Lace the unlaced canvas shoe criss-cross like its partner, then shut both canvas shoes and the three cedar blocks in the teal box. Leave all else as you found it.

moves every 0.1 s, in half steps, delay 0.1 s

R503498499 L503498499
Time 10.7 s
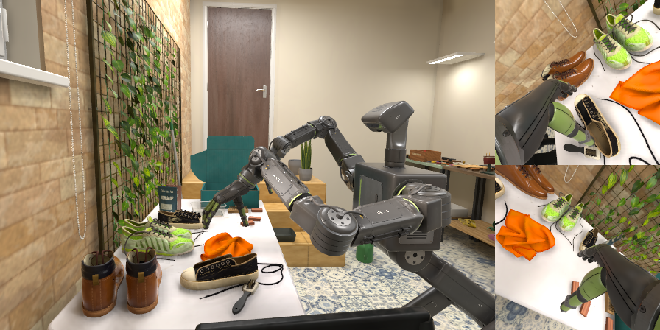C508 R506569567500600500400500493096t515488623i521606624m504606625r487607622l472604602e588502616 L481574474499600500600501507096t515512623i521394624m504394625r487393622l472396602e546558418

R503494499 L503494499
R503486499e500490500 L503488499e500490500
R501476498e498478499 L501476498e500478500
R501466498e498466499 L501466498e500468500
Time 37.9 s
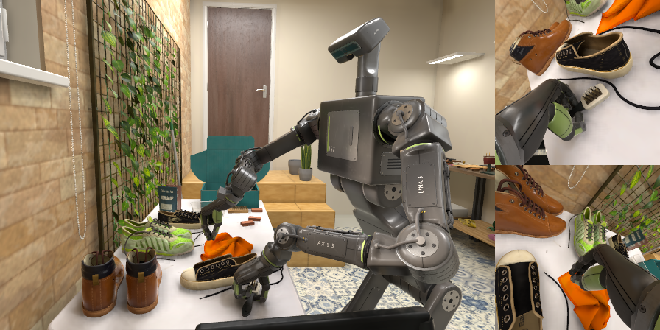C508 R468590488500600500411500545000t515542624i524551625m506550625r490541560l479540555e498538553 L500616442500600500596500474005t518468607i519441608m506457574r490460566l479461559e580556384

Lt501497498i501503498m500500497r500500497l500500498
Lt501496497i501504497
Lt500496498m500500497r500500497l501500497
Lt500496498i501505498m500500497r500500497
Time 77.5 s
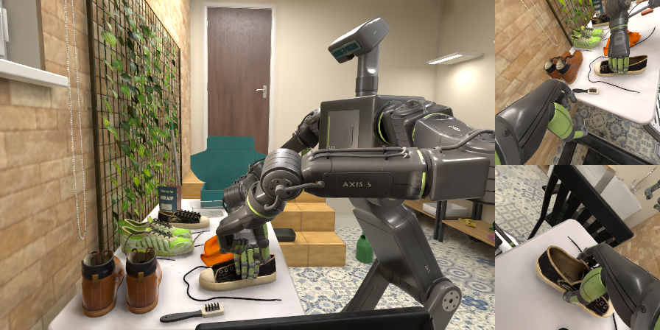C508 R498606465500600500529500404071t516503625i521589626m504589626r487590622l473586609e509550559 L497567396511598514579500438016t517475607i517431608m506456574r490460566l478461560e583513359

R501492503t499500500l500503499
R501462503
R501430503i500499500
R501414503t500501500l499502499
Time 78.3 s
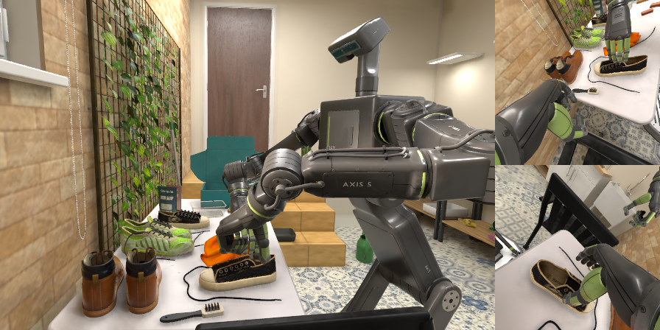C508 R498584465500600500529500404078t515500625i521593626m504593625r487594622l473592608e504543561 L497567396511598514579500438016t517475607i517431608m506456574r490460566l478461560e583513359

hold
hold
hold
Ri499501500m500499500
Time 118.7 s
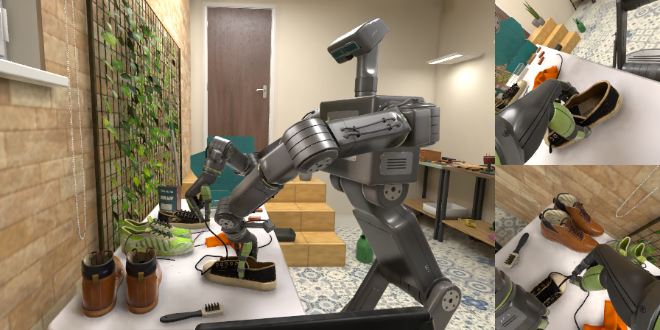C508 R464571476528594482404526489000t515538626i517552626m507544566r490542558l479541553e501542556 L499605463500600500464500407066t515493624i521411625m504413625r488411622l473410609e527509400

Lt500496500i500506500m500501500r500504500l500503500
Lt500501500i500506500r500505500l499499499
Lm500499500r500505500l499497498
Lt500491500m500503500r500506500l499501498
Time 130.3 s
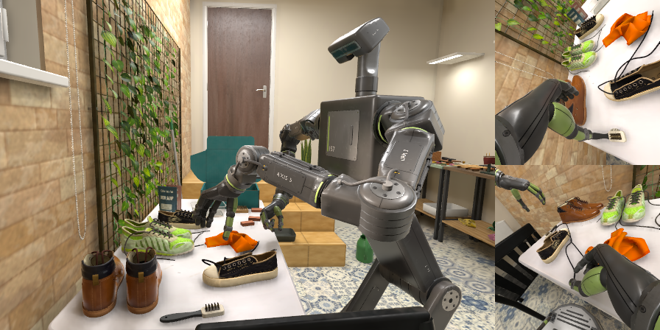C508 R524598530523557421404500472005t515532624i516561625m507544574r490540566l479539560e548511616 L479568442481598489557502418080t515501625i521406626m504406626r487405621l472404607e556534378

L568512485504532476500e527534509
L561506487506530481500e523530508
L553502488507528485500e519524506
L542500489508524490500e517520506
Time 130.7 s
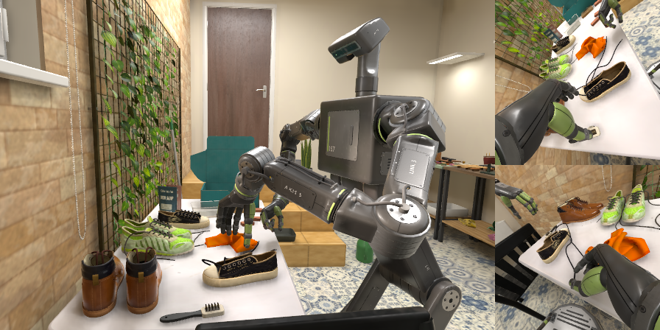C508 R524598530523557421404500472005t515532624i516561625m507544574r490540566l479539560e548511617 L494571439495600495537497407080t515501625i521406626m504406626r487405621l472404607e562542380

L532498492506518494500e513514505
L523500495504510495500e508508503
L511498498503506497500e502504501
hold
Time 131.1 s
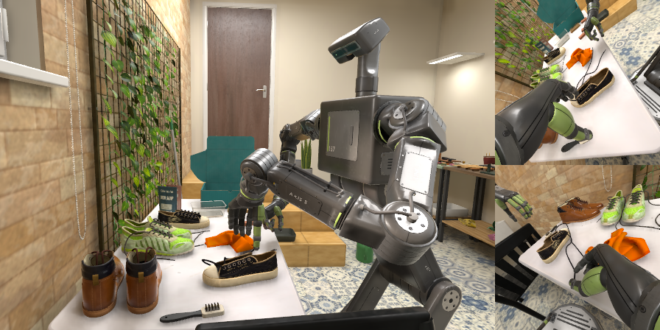C508 R524598530523557421404500472005t515532624i516561625m507544574r490540566l479539560e548511617 L500571438500600500526500403080t515501625i521406626m504406626r487405621l472404607e565545381

L501498498500500500500
hold
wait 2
Lt500502500i499497500m500510499r500506500l500501501
Lt500506499i497493499m501533485r501528494l502517504
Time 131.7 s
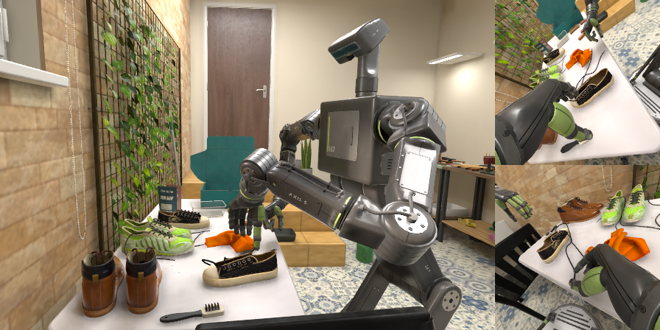C508 R524598530523557421404500472005t515532624i516561625m507544574r490540566l479539560e548511616 L500571438500600500525500403080t515501625i521406626m504406626r487405621l472404607e565546381

Lt500509499i495490499m502547462r502550472l505545495
Lt500509498i495492498m502536454r502545453l507555469
Lt500506499i497495499m502517465r502525454l504537452
Lm501504484r501506476l501511460
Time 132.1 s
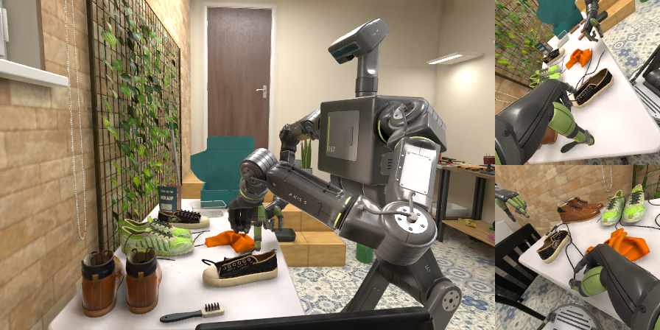C508 R524598530523557421404500472005t515532624i516561625m507544574r490540566l479539560e548511616 L500571438500600500525500403071t515511623i516395624m506455584r489458585l479458590e565546381

Lm500501495l500499483
Lr500500498l501500497
Rt500499500i499502500 Ll501500498
Rt500491502i499512502 Lr500500498
Rt500476502i499528502 Lr500500498l500499498
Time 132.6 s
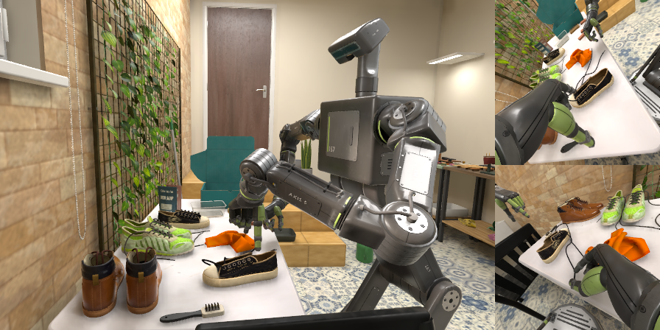C508 R524598530523557421404500472006t515532624i515561625m507544574r490540566l479539560e548511616 L500571438500600500525500403072t515512623i515395624m506456575r490460569l479462562e565546381

Rt500464500i499536499 Lr500500498l500500499
Rt501465497i501532496 Lr500500498
hold
Ri501508498
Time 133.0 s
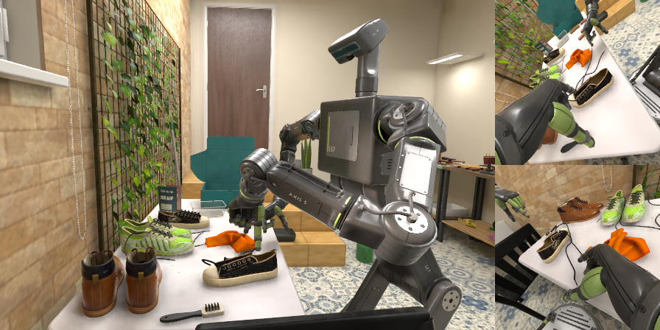C508 R524598530523557421404500472058t515498626i514598626m507544574r490540566l479539560e548511616 L500571438500600500525500403072t515512623i515395624m506456575r490460567l479461560e565546381

hold
hold
hold
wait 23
R487456494500502500500t500506501i500488502 Lt500493501i500506501
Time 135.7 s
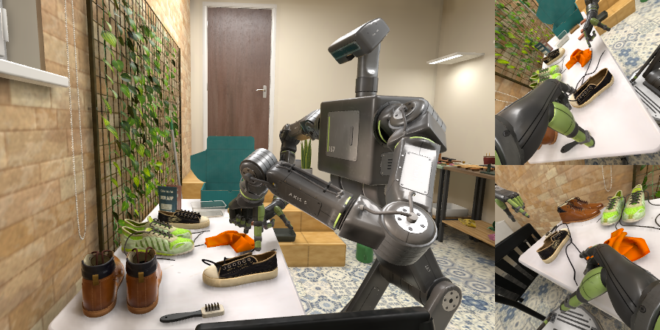C508 R524598530523557421404500472072t515488623i515606624m507544574r490540566l479539560e548511616 L500571438500600500525500403072t515512623i515395624m506456575r490460566l479461560e565546381

R474416489t500511501i500482498 Lt500488501i500512501
R470400483t500514500i500484496 Lt500486501i500512501
R472406484t500512497i500487486 Lt500487500i500508499
R482440490t500511491i501488485 Lt500487500i500509499
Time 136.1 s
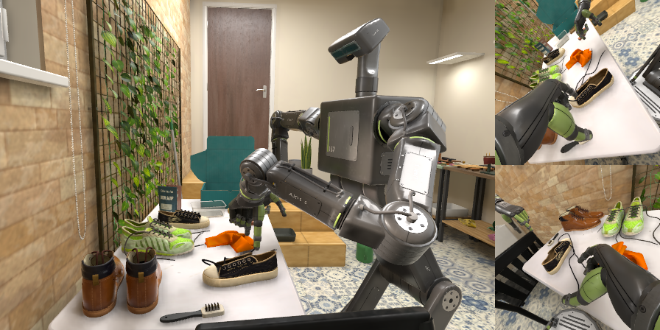C508 R518581528522557421404500473049t516501624i515587621m507544574r490540566l479539560e535496614 L500571438500600500525500403052t515499624i515408626m506456575r490460566l479461560e565546381

R495478496500500500500t500513483i501489488 Lt500487500i500511500
Ri501490495 Lt500487500i500513500
Rt500511490i501490499 Lt500489500i500512500
Rt501510497i501490500 Lt500491500i500512500
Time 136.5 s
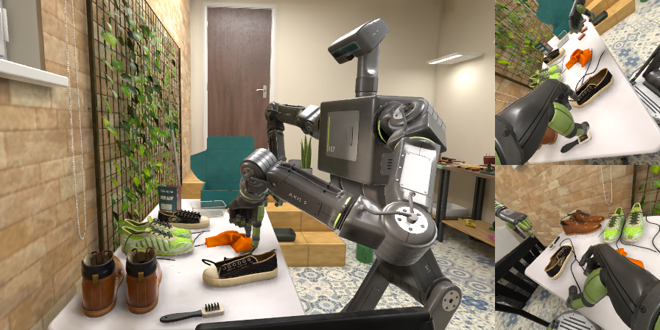C508 R517576527522558421404500473027t516515608i517572608m507544574r490540566l479539560e529486610 L500571438500600500525500403030t515484624i515421625m506456575r490460566l479461560e565546380

Rt501512499i500495500 Lt500492500i500512500
Rt501509500i500496500 Lt500492500i500512500
Rt501506500 Lt500490500i500505500
Rt500495499i501497499l500500499 Lt500497500i500505500
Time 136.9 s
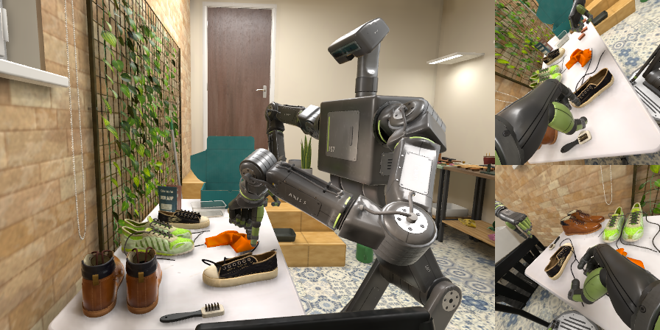C508 R516576527523558421404500473011t517528606i518564608m507544574r490540566l479539560e530487610 L500571438500600500525500403013t515474624i515436626m506456575r490460566l479461560e565546381

R500502500502500501500t500495500i500499500 Lt500496500
R495506502504500501500t500501500 Lt501497499i501506499m500500499
R488508504506502500500t500503501e509504505 Lt500498500i500501500m500500499
R483512507509504499500t500504500i500501500e516506510 Lt500499500m501500500
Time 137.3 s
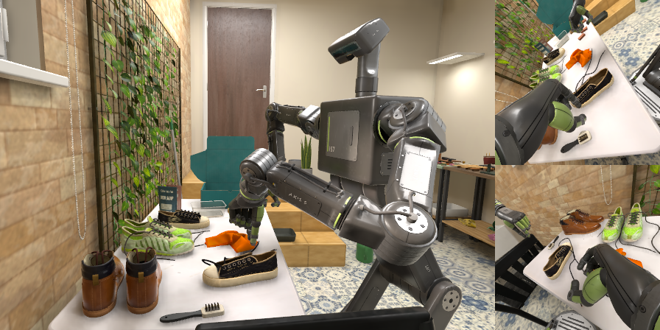C508 R515577528522559422404500473012t517527607i518563608m507544574r490540566l478539559e530487610 L500571438500600500525500403005t515468624i516440625m506456574r490460566l479461560e565546381

R480514510511504499500t500501499i500499499e516510508 Lm500500501
R475516511513502500500t500501500i500501500e518508510
R473518510513502498500t500502500e518512510
R470518509514504496500e520516511
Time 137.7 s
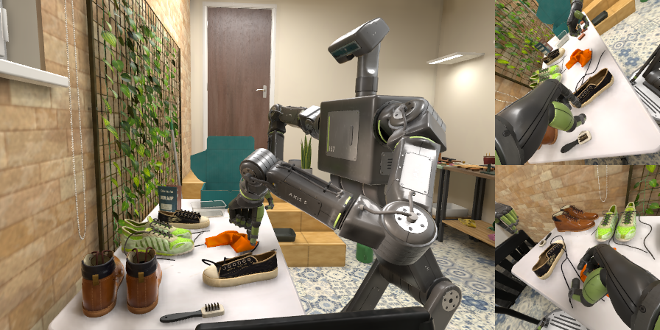C508 R510581530521565427403503475010t517529606i518563607m507544574r490540566l478539559e533489612 L500571438500600500525500403006t515468624i516439626m506456575r490460566l479461560e565545381

R468518508513504494500e520520511
R468516506513500494500e520526509
R470514502513498492500
R472512497513494494500
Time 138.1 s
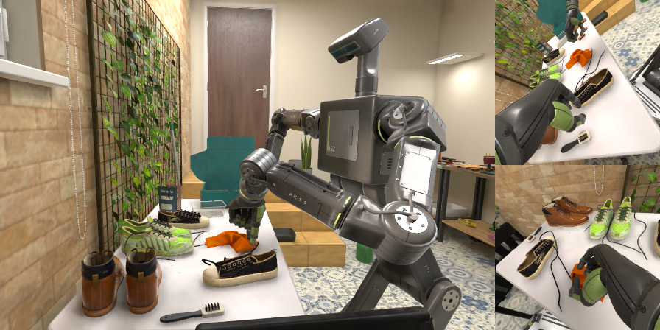C508 R503586532523571433403511477009t517530606i518564608m507544574r490540566l478539559e538494614 L500571438500600500525500403006t515468624i516439626m506456575r490460566l479461560e565545381

R477512492512488496500
R484512484511480498500
R491510476512468502500e499554496 Le500500500
R500510468512456508500e491556490
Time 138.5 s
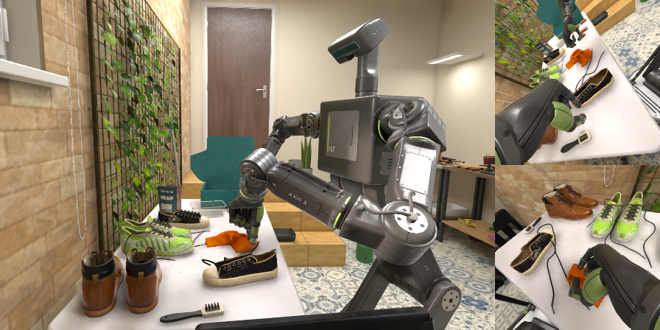C508 R498589530533575442407516468009t517530606i518564608m507544574r490540566l478539559e540503615 L500571438500600500525500403006t515468624i516439626m506456575r490460566l479461560e565545381

R503508459512440515500e479564482
R507506454508430520500e469564474
R512502453504424525500e462558468
R512496453503420528500e457552464
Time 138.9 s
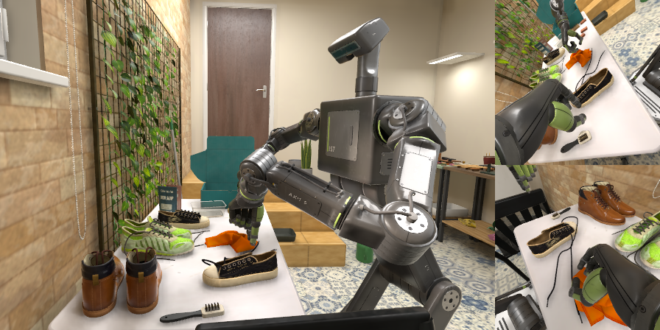C508 R499591522545582466429510431009t517530606i518564608m507544574r490540566l478539559e536516612 L500571438500600500525500403006t515468624i516439626m506456575r490460566l479461560e565545381

R510490457500416532500e451544458
R507486460496416530500e448534455
R504482463494416530500e447528452
R502482469492418529500e445520450
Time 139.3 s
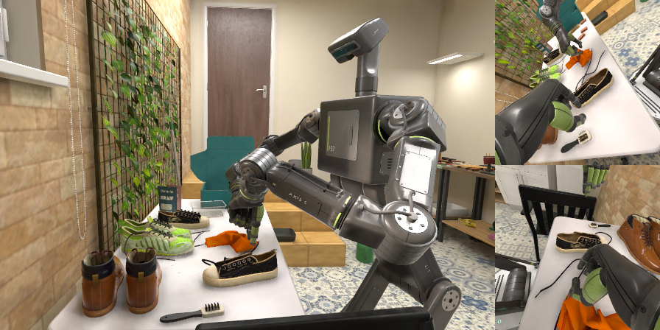C508 R501590514539592492482499402009t517530606i518564608m507544574r490540566l478539559e525525603 L500571438500600500525500403006t515468624i516439626m506456575r490460566l479461560e565545381

R499480472490420528500e448512453
R496478475490426528500i500499500e451506452
R494478479492430525500e456502455
R493478483491436520500e460496457
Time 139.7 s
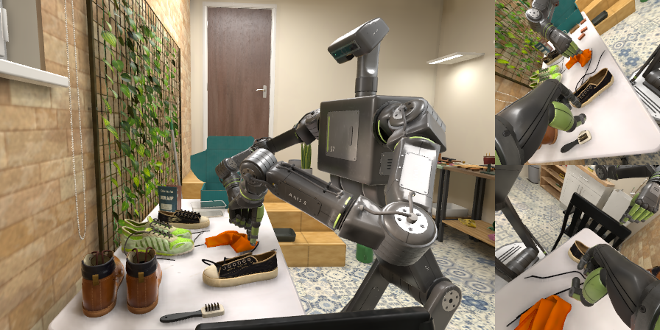C508 R499586508520598503540495408008t517531606i518564608m507544574r490540566l478539559e514528593 L500571438500600500525500403006t515468624i516439626m506456575r490460566l479461560e565546380

R493478485492442518500e465494461
R492480487492448516500e469492466
R493482489494456513500e472492469
R494484492495464509500e477492473
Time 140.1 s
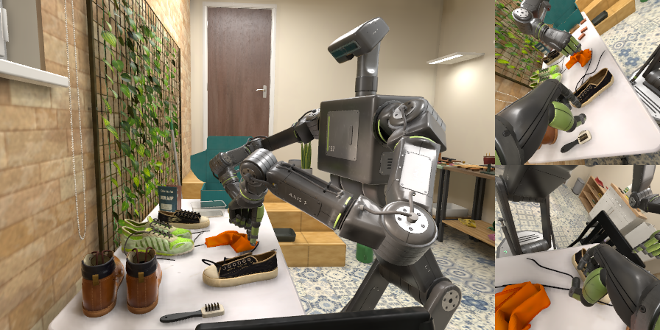C508 R497582505506600502574497433008t517531606i518563608m507544574r490540566l478539559e506527584 L500571438500600500525500403006t515468624i516439626m506456575r490460566l479461560e565545380

R496486492497472508500
R498490495498480506500
R501494498499488504500
hold
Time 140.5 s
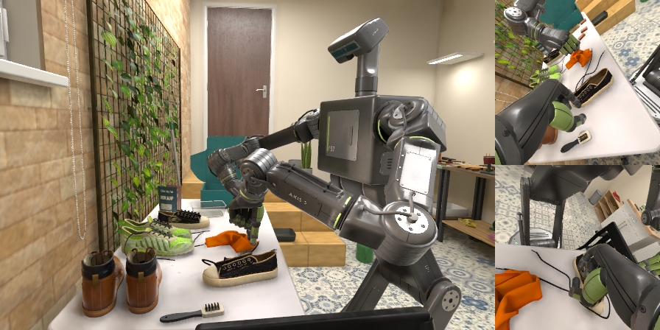C508 R495580504500600500586500449008t517531606i518563608m507544574r490540566l478539559e503525580 L500571438500600500525500403006t515468624i516439626m506456575r490460566l479461560e565545380

hold
R501540498 L497502501503478497500
R501584498 L491506501506456496500
R502604501 L489508502508448494500
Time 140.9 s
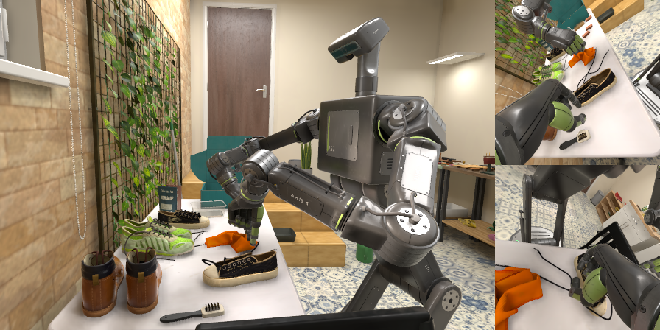C508 R495586503500600500586500449008t517531606i518563608m507544574r490540566l478539559e503527579 L499571438502600502535501407006t515468624i516439626m506456575r490460566l479461560e566546380

R502596501e508534484 L490506503510446495500
R502558501 L490506503508446494500
L491506501508446494500
L490506503508448494500
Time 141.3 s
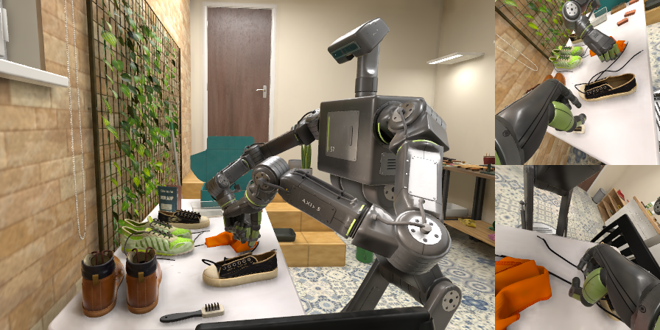C508 R495602503500600501586500449008t517531606i518563608m507544574r490540566l478539559e504534576 L496573439504599510569504428006t515468624i516439626m506456575r490460566l479461560e572550381

L492508504508448494500
L492508504508448494500
L491508501508448494500e512528527
L491508501508446494500
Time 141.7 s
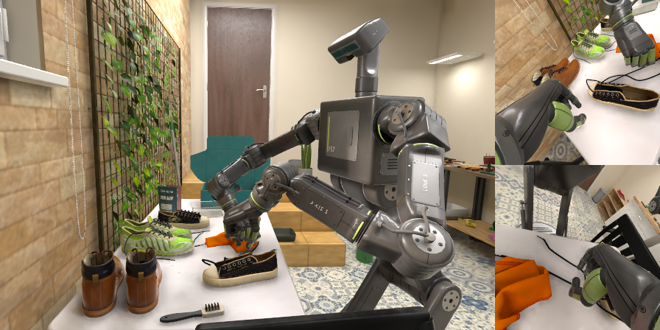C508 R495602504500600500586500449008t517531606i518563608m507544574r490540566l478539559e505534576 L494575440503598518592504460006t515468624i516439626m506456575r490460566l479461560e575554383

L492508504508446494500
L492508504508448494500
L492506504506452494500
L497502501504470495500
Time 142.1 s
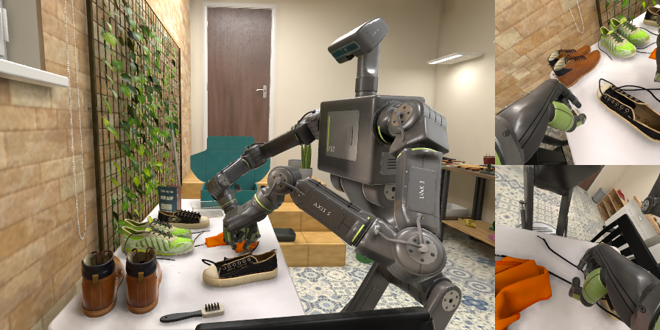C508 R495602504500600500586500449008t517531606i518563608m507544574r490540566l478539559e505534576 L492577441499597525600501499006t515468624i516439626m506456575r490460566l479461560e577560391

L502500501503488499500
hold
L502498501
R503502499
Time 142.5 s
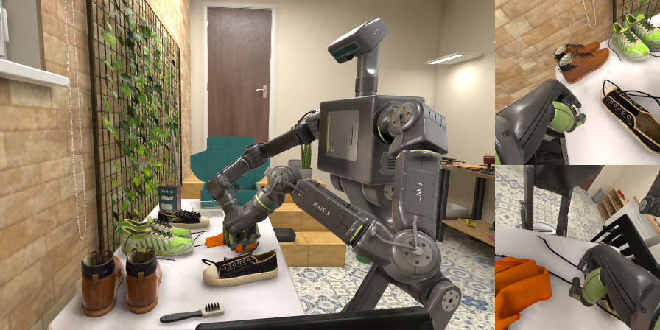C508 R495602504500600500586500449008t517531606i518563608m507544574r490540566l478539559e505534576 L491577441498596526600500509006t515468624i516439626m506456575r490460566l479461560e577562394

R501524498498494499500
R500548500500490500500
R500554500500490500500
R501548498499492502500
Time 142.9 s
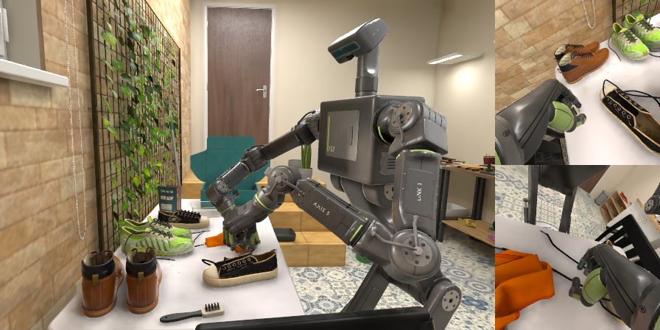C508 R495609504500600500588500453008t517531606i518563608m507544574r490540566l478539559e505536573 L491577441498596526600500508006t515468624i516439626m506456575r490460566l479461560e577562394

R501540498
R500532500500498500500
R502518501
hold
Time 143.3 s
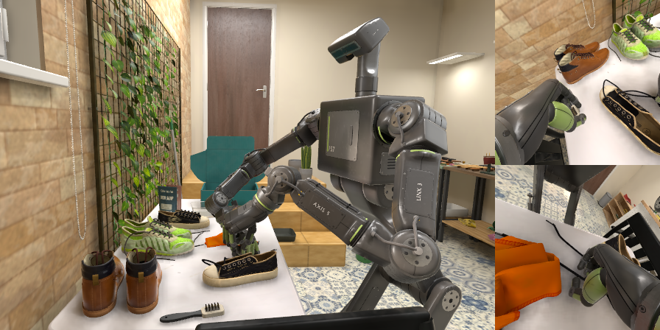C508 R495617503501600500590499456008t517531606i518563607m507544574r490540566l478539559e505541569 L491577441498596526600500508006t515468624i516439626m506456575r490460566l479461560e577562394

Rt500504500i500496501
hold
hold
Rt500503501i500496501
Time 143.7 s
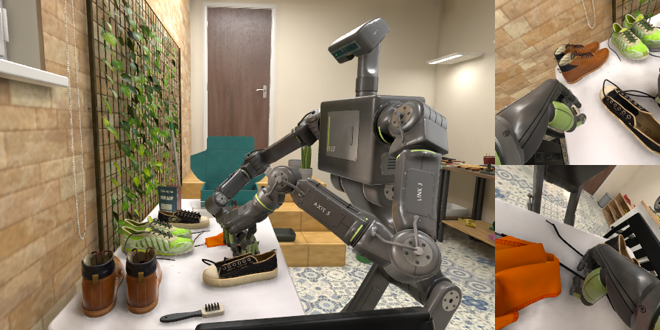C508 R495617503501600500590499456003t517534606i518560607m507544574r490540566l478539559e505541569 L491577441498596526600500508006t515468624i516439626m506456575r490460566l479461560e577562394

Ri500496501
Rt500497500i500496501
Ri500496501
Ri500496501
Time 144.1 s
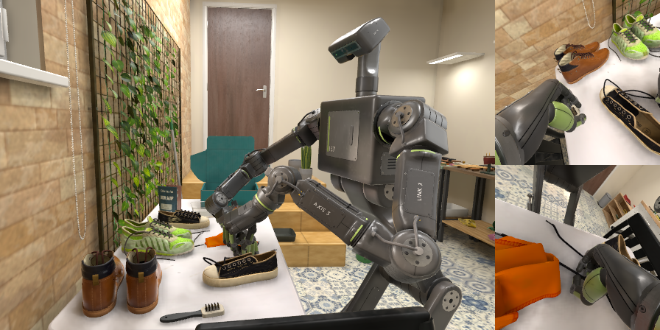C508 R495617503501600500590499456000t517535606i519556607m507544574r490540566l478539559e505541569 L491577441498596526600500508006t515468624i516439626m506456575r490460566l479461560e577562394

Ri500496500
Ri500496500
Ri500496500
hold
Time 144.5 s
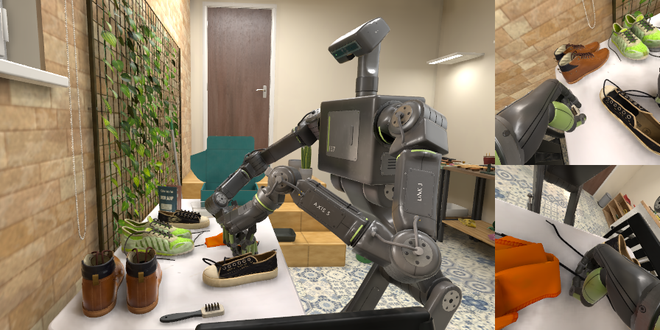C508 R495617503501600500590499456000t517532606i519551607m507544574r490540566l478539559e505541569 L491577441498596526600500508006t515468624i516439626m506456575r490460566l479461560e577562394

Ri500497500
Rt500501500i500500501
Rt500504499i500498499m500500499r500500499l501500499
Rt501507498i501496498m500500497r500500497l501500497
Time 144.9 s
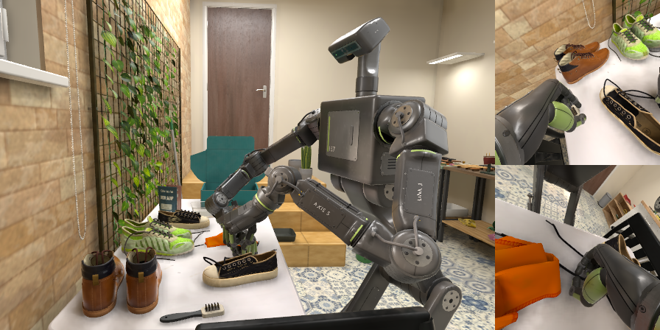C508 R495617503501600500590499456000t517532606i520550607m507544574r490540566l478539559e505541569 L491577441498596526600500508006t515468624i516439626m506456575r490460566l479461560e577562394

Ri501495498
Rt500505498m500500497r500500497
Rt500505498m500500497r500500497l501501498
Rt500506498i501494497m500500497l501501498
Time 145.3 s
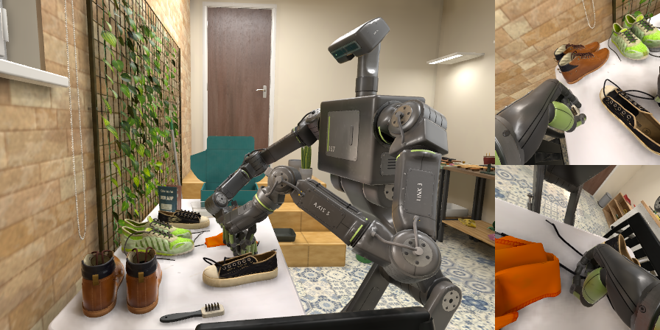C508 R495617503501600500590499456000t518535606i520550607m507544570r490540562l479539556e505541569 L491577441498596526600500508006t515468624i516439626m506456575r490460566l479461560e577562394

Rm500500497r500500497l500500498
Rm500500497l500500498
Rm500500497r500501497l500500498
R492496497m500500497l500501498
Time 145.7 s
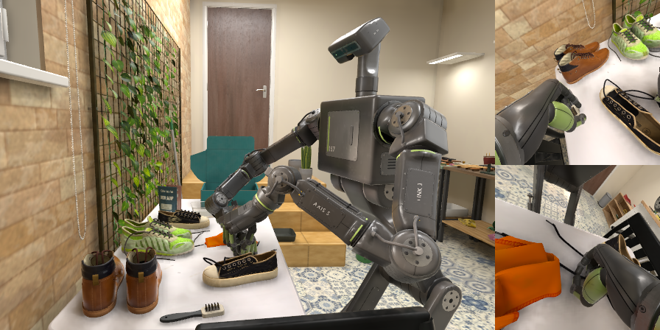C508 R495617503501600500590499456000t518535606i520550606m507544566r490540559l479540554e505541569 L491577441498596526600500508006t515468624i516439626m506456575r490460566l479461560e577562394

R476484490m500500497
R457478483499512502500m500501498r500501498l500501499
R446482486499532502500i501493496l500501499
R440490490500546500500r499501499
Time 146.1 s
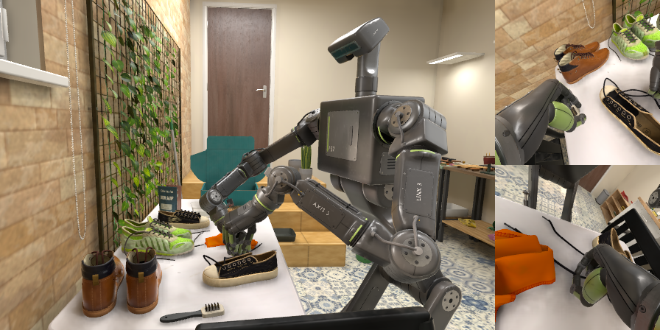C508 R488615501500600500587500450000t518535606i520550607m507545563r490541557l478541552e504540567 L491577441498596526600500508006t515468624i516439626m506456575r490460566l479461560e577562394

R435494493500552500500t501507497r499502499e494494498
R433496492500552500500e493494496 L502498501
R427496490499552502500e494498492
R427498484498552506500e496500488
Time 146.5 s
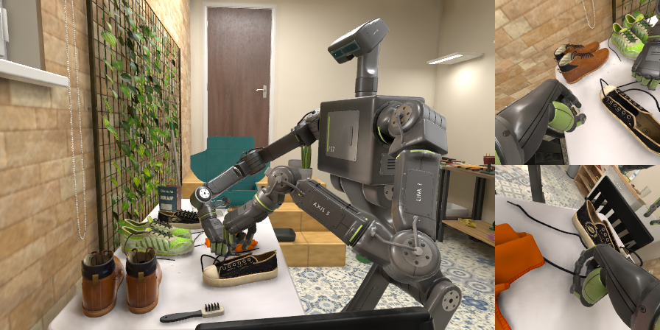C508 R474614499501600500562500422000t518535606i521549607m507545563r490543556l478541551e503539566 L491577441498597526600500508006t515468624i516439626m506456575r490460566l479461560e577562394

R429500480497548509500
R427502477496546511500
R426504477495544513500
R422502475495544513500
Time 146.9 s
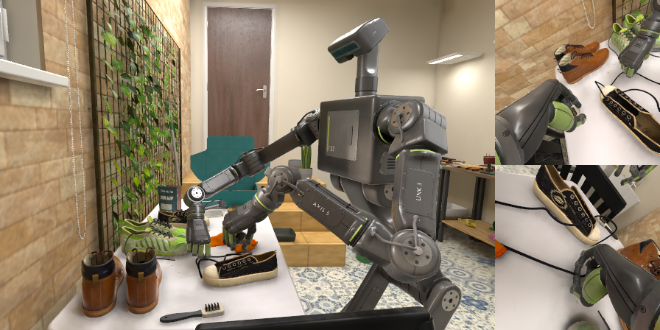C508 R457615495495600499530501405000t518535606i521549607m507545563r490543556l478541551e502539563 L491577441498596526600500508006t515468624i516439626m506456575r490460566l479461560e577562394

R420502475495546513500
R438502479498536512500t500506497i499495496m500500501r500500501
R472500490t500502499i499501499m500499505r500499502l500499501
Rt500498500i497509500m500498508r500498505l501498506
